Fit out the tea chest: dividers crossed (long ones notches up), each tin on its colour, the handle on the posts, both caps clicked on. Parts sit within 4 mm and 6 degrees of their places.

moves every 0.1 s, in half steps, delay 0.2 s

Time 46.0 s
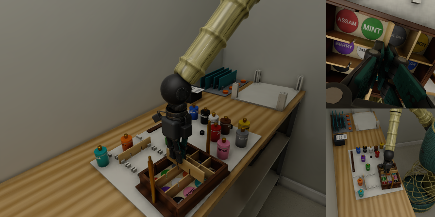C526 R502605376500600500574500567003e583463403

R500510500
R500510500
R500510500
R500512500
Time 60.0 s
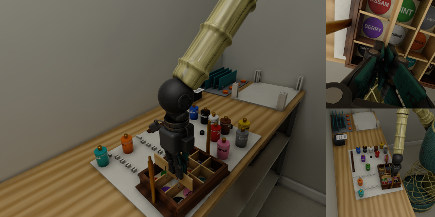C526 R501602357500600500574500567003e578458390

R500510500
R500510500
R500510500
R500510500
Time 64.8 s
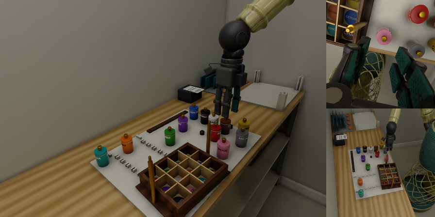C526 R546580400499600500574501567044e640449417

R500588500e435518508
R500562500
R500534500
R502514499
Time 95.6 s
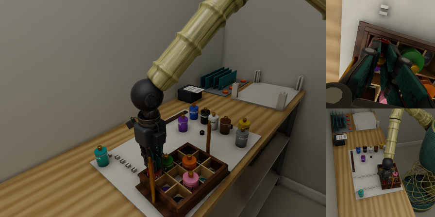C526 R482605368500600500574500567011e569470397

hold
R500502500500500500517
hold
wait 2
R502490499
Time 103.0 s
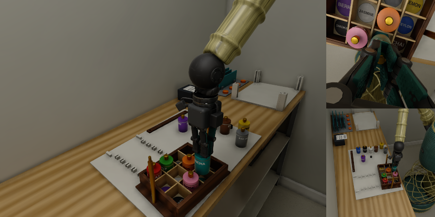C526 R520591366500600500574500567011e599449398

R500536500
R500544500
R499544498e466518496
R500538497
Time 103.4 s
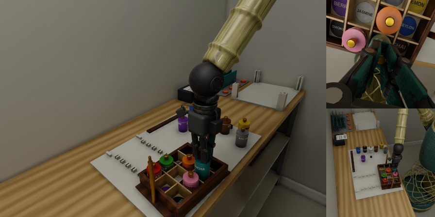C526 R520598366500600500574500567011e594451397

R500528500
R500514500
hold
hold
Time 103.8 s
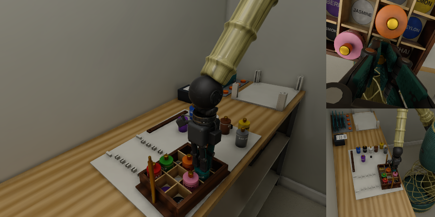C526 R520605366500600500574500567011e589453396

hold
hold
R500500500500500500517
hold
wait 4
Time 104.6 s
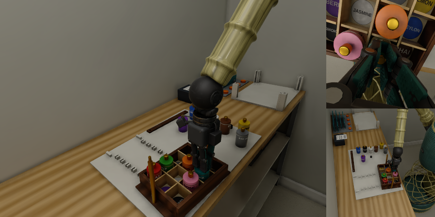C526 R520605366500600500574500567019e589453396

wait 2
R502492499
R502478499
R504454502
R509428505e561476516
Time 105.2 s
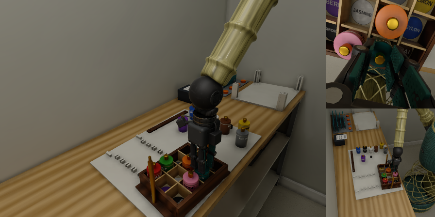C526 R520604366500600500574500567028e591452396

R527424514500500500516e580474523
R551438529e590476526
R569462539e591480528
R580488546e581486528
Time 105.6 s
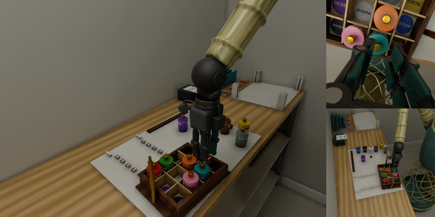C526 R524590368499600500574500567033e607447400

R584508551e575494530
R583516557e570500531
R579520565e572504532
R576518573e571508535
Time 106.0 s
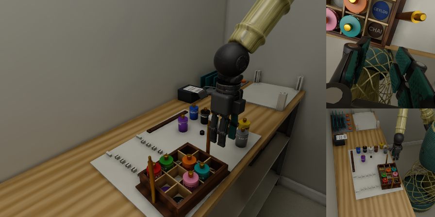C526 R541588379499600500574501567044e624445407

R568518579e571514538
R560518585e567518539
R552518589e564524539
R546518594e563526537
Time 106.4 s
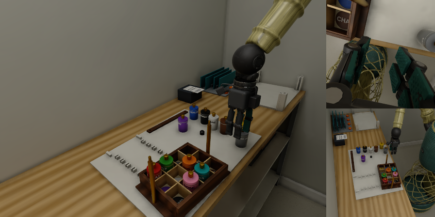C526 R557592394499600499574501567044e640448416

R541518587e553526532
R533514571e543520525
R523516551e522514518
R511522527e497510510
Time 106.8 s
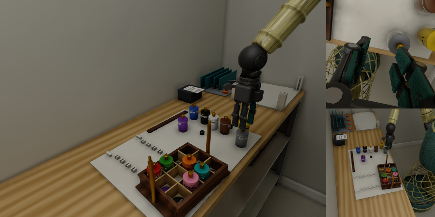C526 R567596413499600499574501567044e653454423

R504520512e488504504
Re490500500
hold
hold
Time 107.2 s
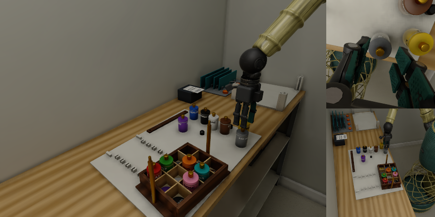C526 R569600418500600499574501567044e653456425

R497500500
hold
hold
R499500498
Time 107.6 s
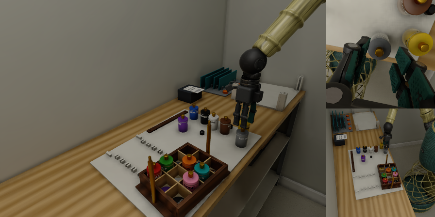C526 R569599418500600500574501567044e653455425

R497500500
hold
hold
hold
R503512495
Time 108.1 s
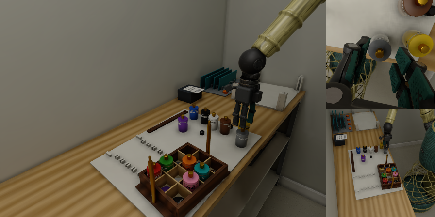C526 R569599418500600500574500567044e652455425

R505526493
R503534495e472508507
R500534497502500499485e472510510
R500522500e481506505
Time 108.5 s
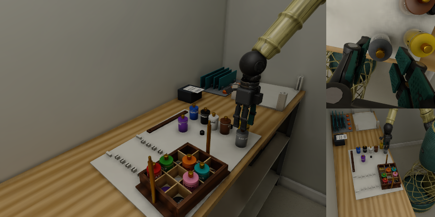C526 R569602417500600500574500567044e650456425

R500510500e491502502
Re497500500
hold
R500500500500500500471
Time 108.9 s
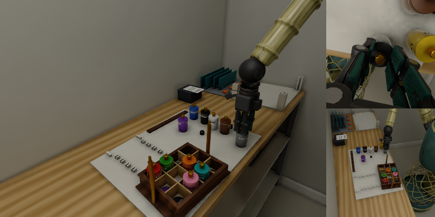C526 R569607417500600500574500567029e646457427

hold
hold
R499498498
R499496498
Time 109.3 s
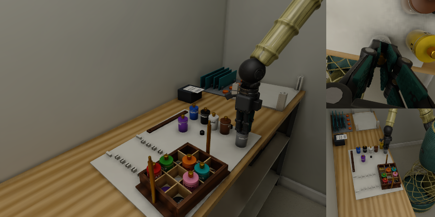C526 R569607417500600500574500567011e646457427

R499484498
R493470498
R475462494
R454464493
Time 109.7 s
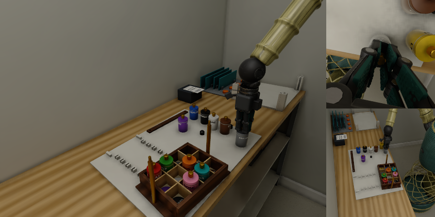C526 R569605417500600500574500567011e648456426

R426470490e460500498
R408476486e440506502
R400476483
R399476478
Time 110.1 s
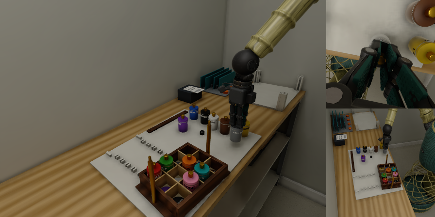C526 R560599416500600501574499567011e644455424

R400476470e427504489
R400476464e429506488
R405476458e429504482
R411474448
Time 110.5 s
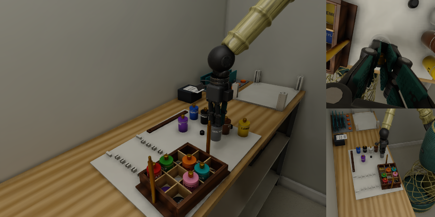C526 R536593410501600501574499567011e623456422

R415474437
R419476434e435500467
R426478436
R434484443498500501500
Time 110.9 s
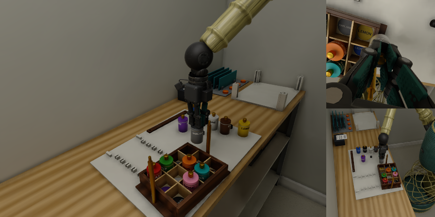C526 R517588399501600501574499567011e608456414

R448498454
R461514464
R479528481e469514496
R493532495
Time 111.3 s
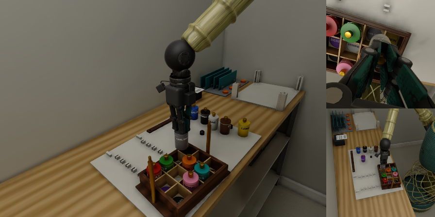C526 R504586388501600501574499567011e596457408

R500520500
hold
hold
hold
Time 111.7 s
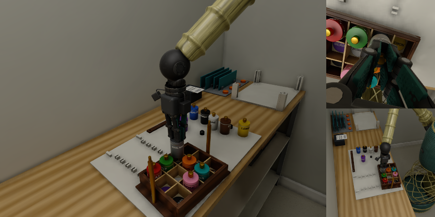C526 R502591386500600500574500567011e594459409

hold
hold
R503500500
hold
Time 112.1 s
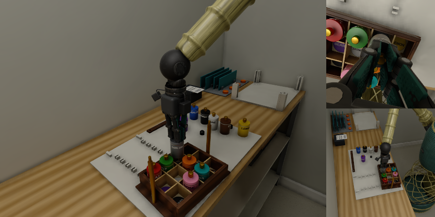C526 R502591386500600500574500567011e594459408

hold
hold
R502506499
R503514500
R501526502
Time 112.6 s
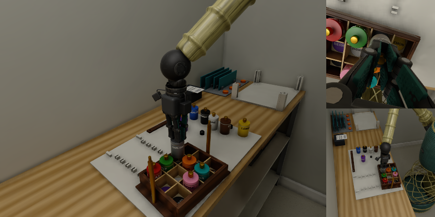C526 R502591386500600500574500567011e594459409

R500536500
R499544498
R500544500e478518505
R500536500
